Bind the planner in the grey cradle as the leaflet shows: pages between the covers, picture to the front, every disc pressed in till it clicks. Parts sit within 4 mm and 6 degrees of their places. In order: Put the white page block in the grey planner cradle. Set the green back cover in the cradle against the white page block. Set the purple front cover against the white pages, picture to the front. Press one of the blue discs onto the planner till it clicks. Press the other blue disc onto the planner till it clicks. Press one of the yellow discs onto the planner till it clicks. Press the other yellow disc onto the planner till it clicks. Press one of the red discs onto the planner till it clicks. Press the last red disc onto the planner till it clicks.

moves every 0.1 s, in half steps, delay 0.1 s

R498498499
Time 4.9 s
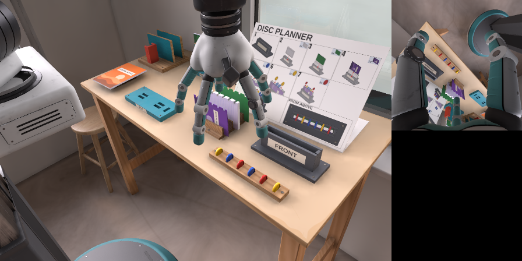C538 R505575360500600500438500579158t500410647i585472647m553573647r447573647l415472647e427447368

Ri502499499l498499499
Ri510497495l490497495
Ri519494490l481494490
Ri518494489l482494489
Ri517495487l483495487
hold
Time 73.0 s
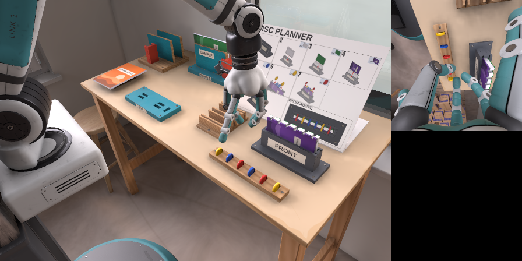C538 R521612401503600492594494465018t500483646i613463629m510514647r490514647l387464629e438493383

R480502491506534502500
R482502492506534502500
R485504493506532500500
R483506493506532500500
R480510491504530501500
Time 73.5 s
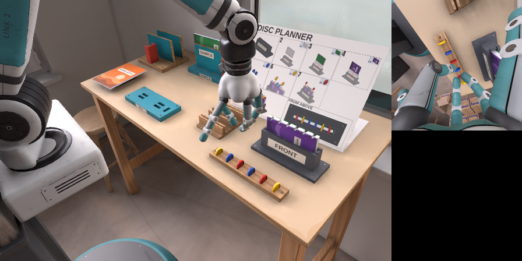C538 R516613399501600498578498437018t500483646i613463629m510514647r490514647l387464629e436491381

R477518493504528501500
R473546493504516501500
R472570495
R479564500
R489542501501500498500
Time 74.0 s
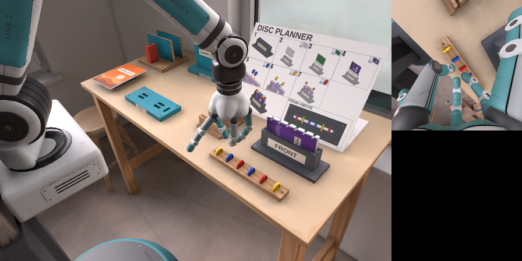C538 R509625398499600500567500426018t500483646i613463629m510514647r490514647l387464629e437492380

R494520498
hold
R498498499500500500500
hold
R500500500
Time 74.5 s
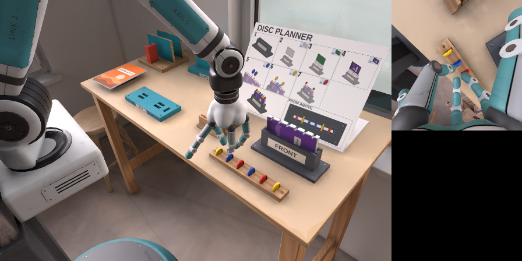C538 R509629398500600500567500426018t500483646i613463629m510514647r490514647l387464629e440493381

R501508498
R503518499
R503530499
R500536500498500499500t500501500m499498500r501499500
R500532500t500504500m497496500r503496500
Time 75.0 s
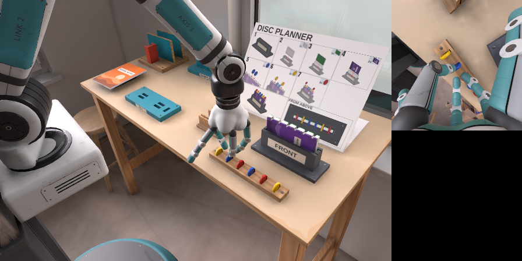C538 R509635398500600500567500426018t500483646i613463629m510514647r490514647l387464629e443495382

R498522499m497496500
R499510497t500504501m497495500r504496500
Rt500504500m496495499r504495499
Rt500505500m496495499r504495499
Rm495494502r505494502
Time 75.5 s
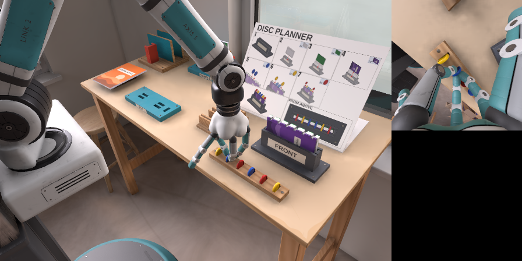C538 R510639398500600499567499426006t500488647i613463629m507508647r493508647l387464629e447498383

Rt500505497i499500501m496496497r504496497
Rt500514490i496501503m491489489r509489489l504501504
R498498499t500522483i494502505m486483481r513483481l506502505
R498486499t500522483i494502505m486482482r514482482l506502505
R498468499t500521486i494502505m486481484r514481484l506502505
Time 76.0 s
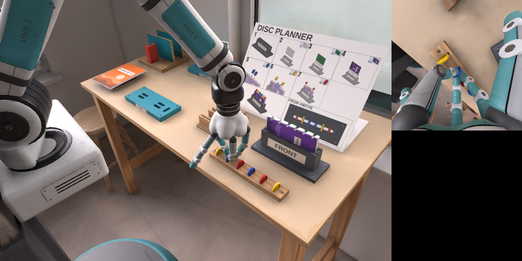C538 R509639398500600499567499426002t500492645i609465632m506508647r494508647l392465633e447497383

R501440498t500519487i494502505l506502505
R506420500i494502504l506502505
R525412502t500520486i494502504l506502504
R545418504i494502504l505502504
R568436505499500502500i494502504l504501503
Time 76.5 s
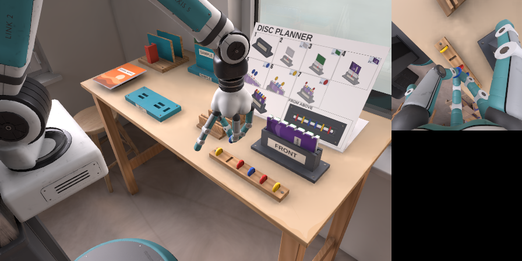C538 R513620399501600499567499426002t500493645i600468639m506508647r494508647l400468640e438492381

R582454506i494502504l503501502
R591468506i493502504l499500499
R594474507i494502503
R590476508l500500499
R582478506l503501502
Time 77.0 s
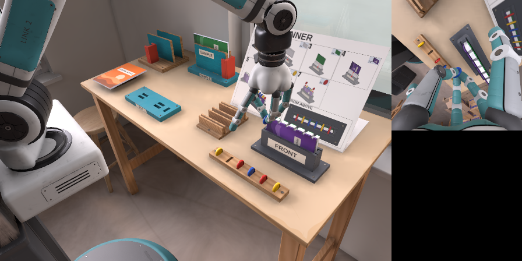C538 R537609401499600499567500426002t500493645i591471644m506508647r494508647l401468641e448498382

R562482503l505501503
R537488502l505501503
R516494501l502501501
hold
Rl501500500
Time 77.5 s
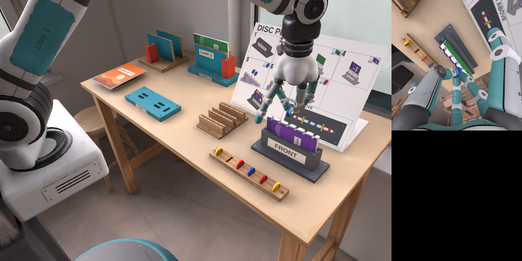C538 R550606402500600499567500426002t500493645i590471645m506508647r494508647l407470644e457505383

hold
R498500499l502500501
R497510501497500497500l503501501
R497520503494500494500
R497526503492500491500
R497528501492500491500
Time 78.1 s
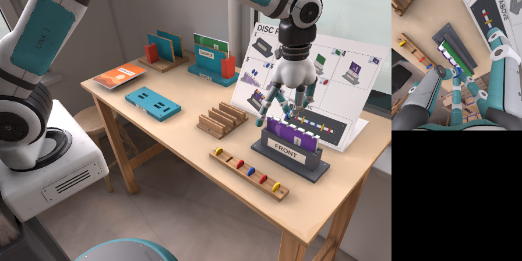C538 R550610402503600496567495426002t500493645i590471645m506508647r494508647l411471645e457505384

R497524501
R496518499
R496516499
R496514499
R496514499
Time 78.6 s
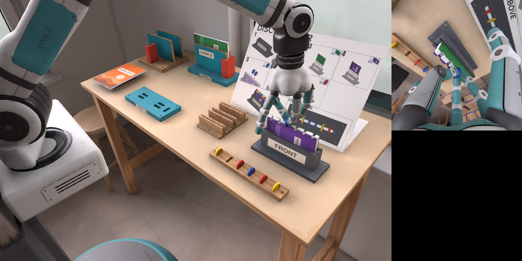C538 R549615403506600493566491426002t500493644i590471645m506508647r494508647l411471645e457506385

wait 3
R497508497t500510493m493490493r507490493
R497504497t500500501m500499500r500499500
R499500497t500499500m500501500r500501500
R499498497
R499496497t500500499m500500499r500500499
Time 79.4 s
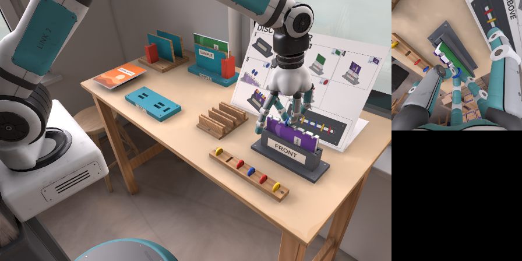C538 R550615403506600493567491426006t500491645i590471645m507510648r493510648l411471645e457506385

R499490497t500499499m500500499r500500499
R494478494t500496499i501500499m502503499r498503499l498500499
R485470489t500498500i508498496m501501499r499501499l492498496
R463474471506500496500t500495501i510497495m503503500r498503500l491497495
R441484454513498494500i514495492l486495491
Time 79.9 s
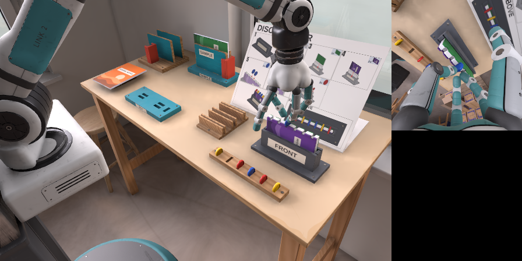C538 R547610401506600494567491426012t500488645i594470643m508512647r492512647l406470643e455504384

R426500443518498491500t500497501i512496492r498502500l486495491
R418518440523500488500t500498501i510497492l488496491
R420530441525498487500m500500499l492498494
R427540445523498486500i506498494l496499496
R442560458515500492500i505498495l498499498
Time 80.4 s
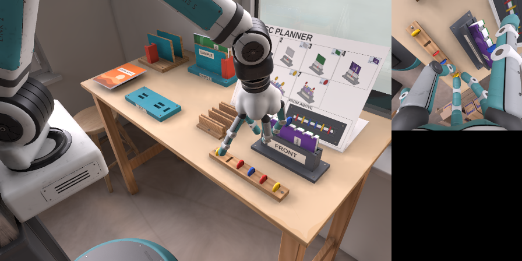C538 R527614386517598513567498426018t500483646i607466634m510513647r490514647l389464631e437491374

R458574474i505498495l499499499
R479564487
R491542495
R496520499
hold
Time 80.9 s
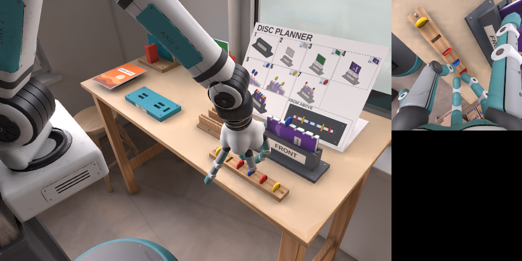C538 R520629381519597518567500426018t500483646i608465634m510513646r490514647l387463629e440493371

hold
hold
hold
R500510500
R501520503
R505530504498500499500
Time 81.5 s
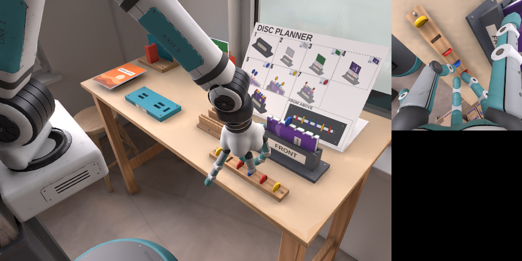C538 R520631381519597518567500426018t500483646i608465633m510513646r490514647l388463630e441493371

R507534504t500501501m499499501r501498500
R505530504t500504501m497497501r503496500
R503524503t500505500m497496500r503496500
R499512502t500506499m496495499r504495499
Rt500506499m496495499r504495499
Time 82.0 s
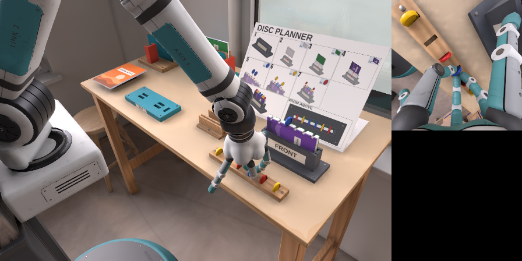C538 R522639382519597517567500426010t500487647i608465633m508511647r492511647l388463630e448497371

Rt500505500m497495500r504495500
R498498499t500503498m497497498r503497498
Rt500512492i502499498m492490492r508490492l502501502
Rt500521484i499500501m488484485r512484485l505502505
R498496499t500523483i496501503m487483485r513483485l507503506
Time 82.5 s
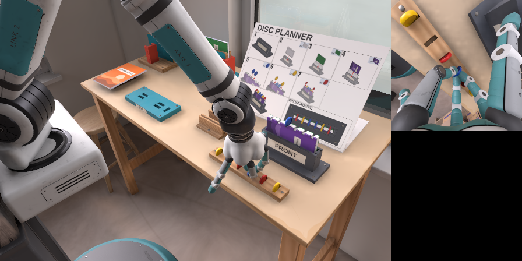C538 R522639382519597517567499426003t500491646i608465634m506508647r494508647l388464630e448497372

R497484497i495502504l507502506
R494468494i495502504m487483486l506502505
R489442490i494502504l506502505
R490420491i496501503
R507412498497500503500
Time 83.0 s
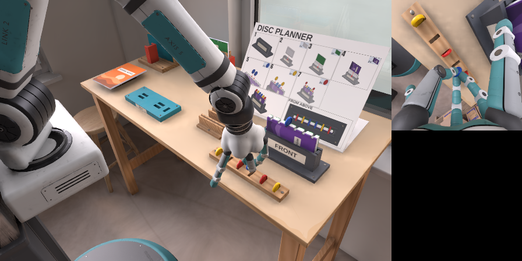C538 R520630381520597517567499426002t500491646i600468640m506507646r494507646l398467639e442494371

R530416512494500506500i498501501
R557434527491500510500i500501500
R576454539489500513500
R585468544489500515500t500522484i498500501
R585472544487500513500
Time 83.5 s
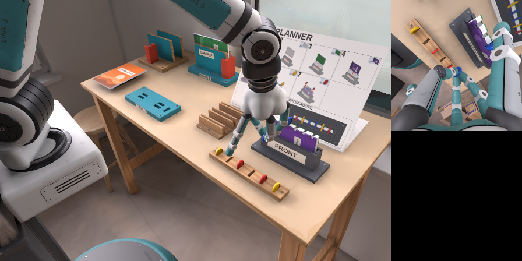C538 R534612387511599509567500426002t500492646i599468641m506507646r494507646l400467640e440493374

R581474543488500511500
R574476538490500511500i497501501
R556482529493500508500
R534486517497500503500i497501501
R514490509498500499500i496502502
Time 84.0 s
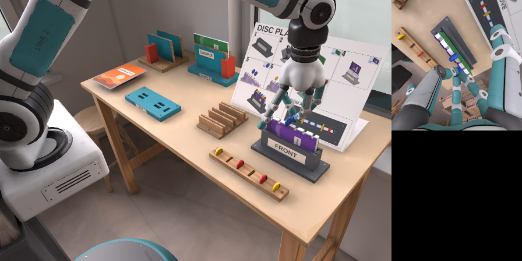C538 R553607397500600500567500426002t500492646i594469643m506507646r494507646l400467640e458506381

Ri495502502
hold
hold
R498512499
R498526499499500497500
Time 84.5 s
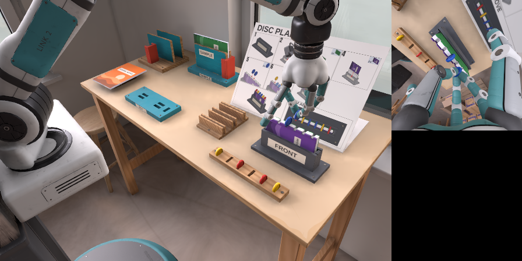C538 R554606398501600499567499426002t500492646i589471645m506507646r494507646l400467640e459507382

R498530499
R498528499498502499500
R496524499498502499500
R496518499
R496514499
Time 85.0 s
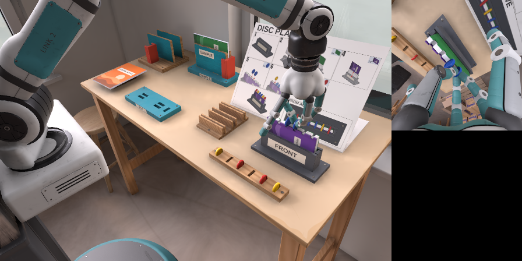C538 R554614398501600498566497425002t500492646i589471645m506507646r494507646l400467640e461509382

R496514499
R496514499
R496514499
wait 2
R496508499t500512493m493491494r507491494
R496504499t500501500m500499500r500499500
R498502499t500499500m500501500r500501500
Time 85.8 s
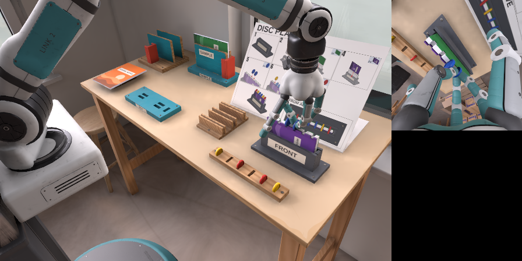C538 R554614398502600498566497425003t500491646i589471645m506508646r494508646l400467640e461509383

R498500499m500500499r500500499
R499496497t500499499m500500499r500500499
R500492494t500498500i502499499m501501499r500501499l499500499
R496480492t500495500i503499499m502503500r498503500
R484468491t500498500m501501500r499501500l498499499
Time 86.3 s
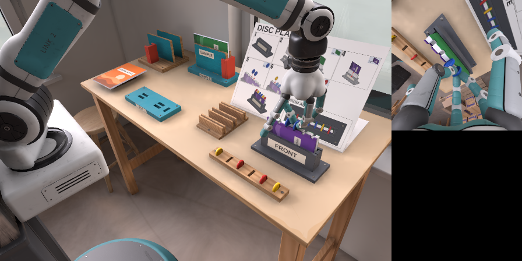C538 R554613397501600498566497425008t500488646i589471645m508510646r493510646l400468640e461509382

R451468495t500496500i505498497m502503500r498503500l496499498
R420478501i512496493l493498494
R401494508502500501500i516495490l493498494
R393506512t500499501i514495490l496498496
R393512514501498503500i510497492
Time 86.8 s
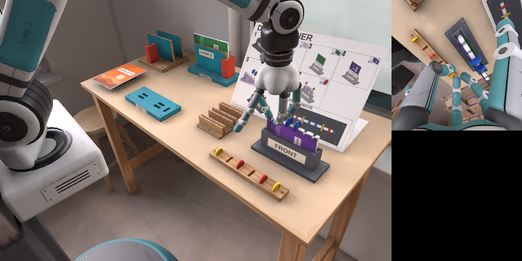C538 R536609397502600499566498425016t500484646i604466636m510513646r491513646l395466637e449498381

R395514514i506498495l496498496
R398524516501500503500i504499497
R404538517l495499496
R424560520501500503500
R448574519
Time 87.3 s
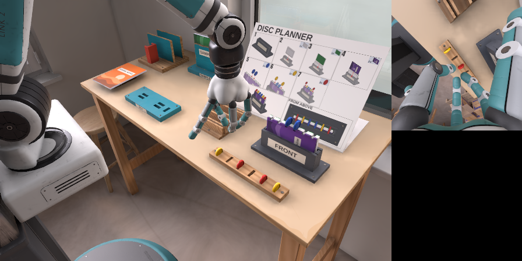C538 R508617402501600499567499426017t500483647i613463629m510513646r490513646l395466636e432490381

R470564514l496499497
R485542508l496499497
R492520504l496499497
Rl496499496
Rl497499497
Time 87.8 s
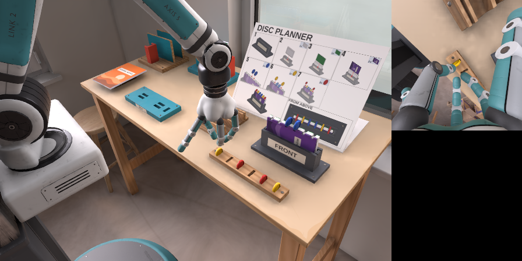C538 R502629406500600499567500426017t500483647i613464629m510513646r490513646l390465632e437492384

hold
hold
hold
R499508497
R499520497
R499532497
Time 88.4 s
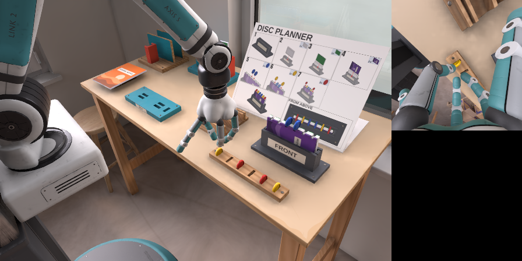C538 R502631405500600500567500426017t500483647i613464629m510513646r490513646l388464630e437492384

R501536498t500502500m499500501r501499501
R499532497t500505500m497497501r502497501
R499524497t500505500r503496500
R499512497t500506500m496495500r504495500
Rt500506499m496495499r504495499
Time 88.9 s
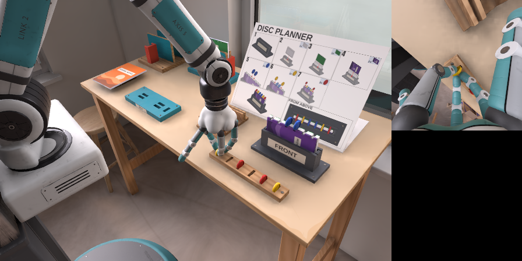C538 R502639405500600499567500426009t500488647i613464629m508511647r492510647l388464630e443496386

R498498499t500506500m496494500r504495500
Rt500505497m496494498r503496497
Rt500514491i498501502m491489491r508489491l504501503
Rt500522483i495502505m487483484r513483485l506502505
R499496497t500524482i493502506m486481483r514482484l506502505
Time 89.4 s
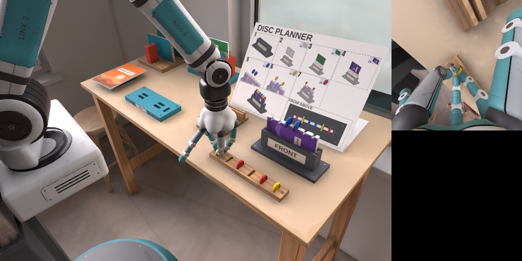C538 R502639405500600499567500426003t500491647i612464630m506508648r494508647l390465632e443496386

R499482497i493502506l506502505
R501466498i494502505m487482484l506502505
R503438499i494502505l506502504
R508416501l506502504
R527410500l507502504
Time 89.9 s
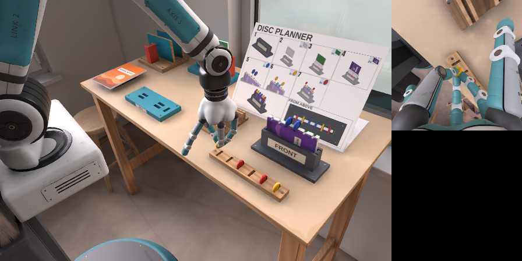C538 R503629405500600500567500426002t500492646i602467639m506508647r494508647l399468639e438493384

R552418502l507502504
R575438503l507502504
R590458502l506502503
R598470502
R598474502
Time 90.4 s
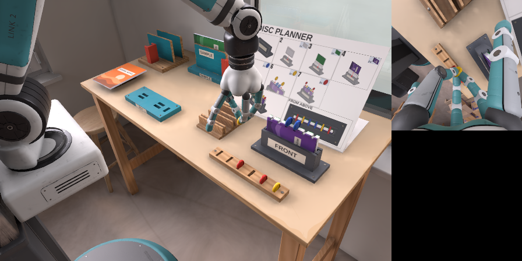C538 R521612406500600500567500426002t500492646i600468640m506508647r494508647l409471644e438492383

R594476501
R588476501
R566482503
R540488500
R517494499
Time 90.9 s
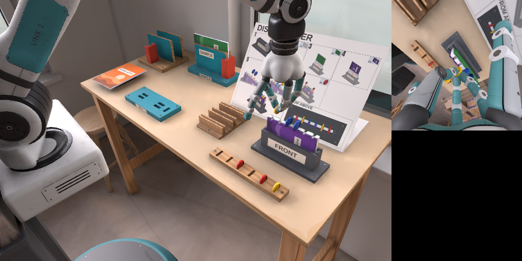C538 R544606407499600500567500426002t500492646i600468640m506508647r494508647l410471644e453502385

hold
R498498499
hold
hold
hold
R498512499499498497500
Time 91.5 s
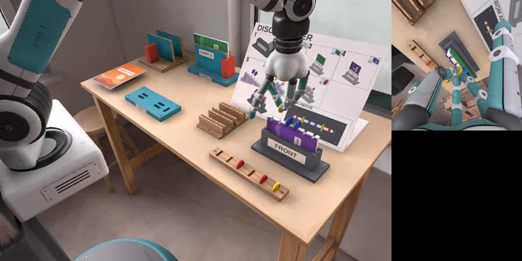C538 R546606407500600500567500426002t500492646i600468640m506508647r494508647l410471644e454503385

R499526497497498495500
R497532497495500496500
R497528497495500496500
R498524499
R496518499
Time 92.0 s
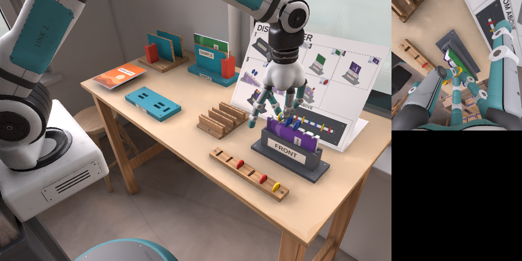C538 R545613406503600496567495426002t500492646i600468640m506508647r494508647l410471644e455504386

R496514499
R496516499
R496516499
hold
Rt500521485m486482485r513481485l501500501
hold
Rt500516489m490486489r510485489l501500500
R497510497t500506497m496495497r504495497l500500499
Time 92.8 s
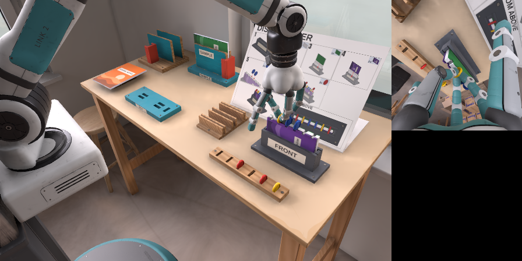C538 R545614407504600496567495426002t500493646i600468640m506508647r494508646l410471645e456505386

R497504497t500499500m500501500r500501500l499500499
R498502499
R498500499t500500499m500500499r500500499
R497496501t500500499m500500499r500500499
R496492501t500498499m501502499r498502499
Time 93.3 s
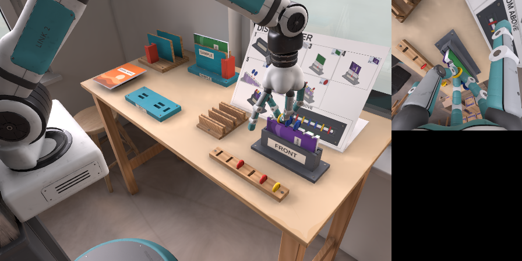C538 R545615407503600496567495426007t500490646i600468640m507510647r493510647l410471644e456505386

R492482498t500494500i504499497m502503500r497504500l492497496
R489472488t500497500i506498495m501500500r499502500l490497495
R481470467503500497500t500496501i507498494m502502500r498503500l489496493
R472478443508500494500t500497501i507497494r499501500l488496492
R470494423513500492500i506498494l489496492
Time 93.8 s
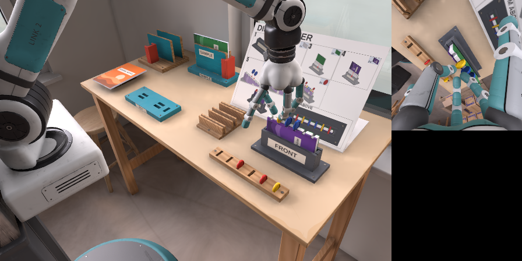C538 R542609402505600498567495426015t500485646i606466635m509512647r491513646l399467639e452501384

R469510412514500488500i505498496l491497493
R471518407514500488500
R471522409514500488500i502499498l497499497
R473532414514500488500
R478542419514500490500
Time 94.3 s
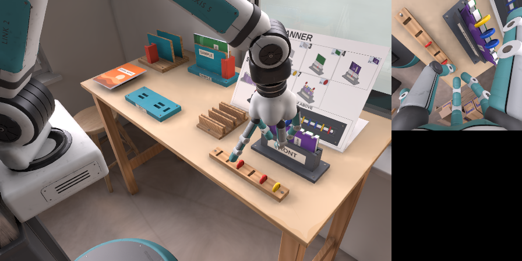C538 R535613378516598512567498426018t500483647i612463630m510514647r490514646l388464630e442494372

R489558437508500494500
R496568459
R501556477
R501534490
R499516496
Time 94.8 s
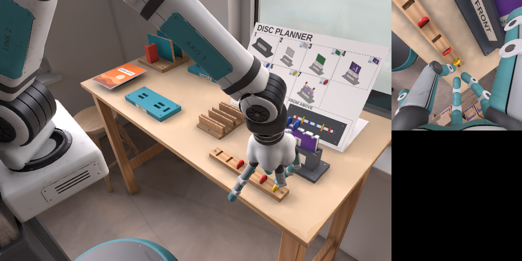C538 R533629366519597517567500426018t500483647i612463629m510514647r490514646l388463629e447497365

hold
hold
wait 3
R497496501
hold
hold
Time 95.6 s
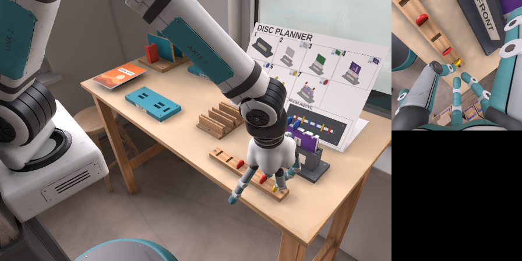C538 R533630366520597517567499426018t500483647i612463629m510514647r490514646l388463629e449498365

hold
R499510502
R501520503
R504530506
R506532506t500502500m499499500r500499500
R504530506t500505500m497496500r502496500
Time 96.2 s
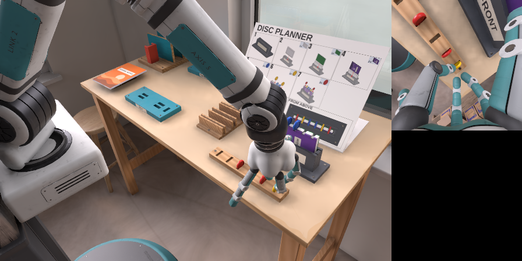C538 R534634367519597517567500426018t500483647i612463629m510514647r490514646l388463629e451500365

R503522505t500505500
R501512503t500505500m497496500r503496500
Rt500505500m497496500r503496500
Rt500505500m497496500r503496500
Rt500501499m499499499r501499499
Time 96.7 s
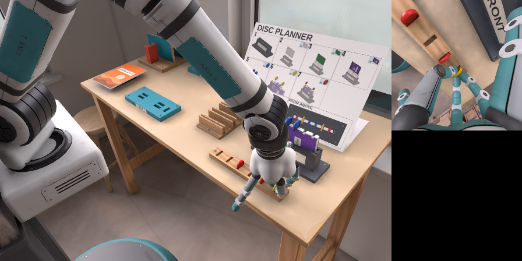C538 R535639368519597517567499426007t500489647i612463629m507510647r493510647l388463629e455503365

Rt500510493i498501502m494492493r506493494l502501502
Rt500519487i495502504m489486488r510487489l506502505
R496496499t500524483i494502505m486482485r513483485
R494486498i494502505m487483486l506502505
R493470496t500522484i494502505l506502505
